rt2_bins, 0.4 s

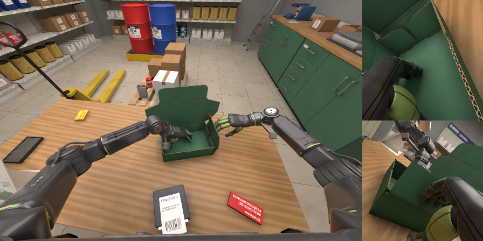R 480 -218 895, 1 54 -84, 2 84 54, 60, tips 15 10 125, 21 84 125, 4 84 125, -12 86 121, -28 87 110. L 468 -5 815, 2 -3 -100, -34 94 -3, 96, tips 15 11 122, 21 -104 125, 4 -106 125, -12 -107 122, -28 -104 102. Base. Head -1 48. Camera 99 -2 1413, 67 -1 -74, -2 -100 0

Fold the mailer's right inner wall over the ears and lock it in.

0 124 162 122 115 128 128 95 128 128 128 129 128 128 128 128 128 128 128 128 128 128 128 128 128 128 128 128 128 25 128 128 128 128 128 128 128 128 128 128 128 128 128 128 128 128 128 128 128 128
